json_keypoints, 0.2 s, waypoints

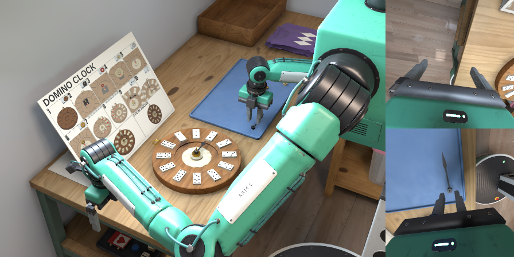R 426 -242 50, 0 1 -100, -100 0 0, 25. L 574 401 122, 0 0 -100, 0 -100 0, 110. Base. Camera -80 1058 1155, 39 -66 -64, -87 -49 -2
{"right": {"points": [426.0, -243.0, 170.2, 448.4, -242.3, 50.2, 403.5, -242.3, 50.2]}, "left": {"points": [574.7, 401.3, 241.7, 574.5, 336.2, 121.8, 574.5, 466.2, 121.6]}, "base": [0.0, 0.0, 0.000]}

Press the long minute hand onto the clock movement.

{"right": {"points": [425.9, -242.6, 167.6, 448.2, -241.9, 47.6, 403.3, -241.8, 47.6]}, "left": {"points": [574.6, 401.1, 241.8, 574.3, 336.0, 121.9, 574.3, 466.0, 121.8]}, "base": [0.0, 0.2, 0.000]}
